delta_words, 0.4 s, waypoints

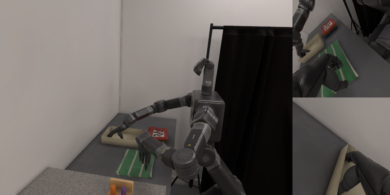R -190 738 1418, 0 100 0, -98 0 22, 96, tips 16 -8 123, 21 106 124, 4 106 125, -13 107 122, -28 104 102. L 42 692 1057, -1 99 -10, -14 -10 -99, 47, tips 15 -16 125, 21 -78 126, 4 -78 125, -12 -78 122, -27 -80 109. Base. Camera 760, 1 26 97, 100 -6 0

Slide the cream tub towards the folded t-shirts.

R left 1 away 1 tipaway 0t500496500i500500500m500500500l500500500 L right 0 tipaway 0 open 1t500499500i500500500m501501500r500500500l500500500 B500500500
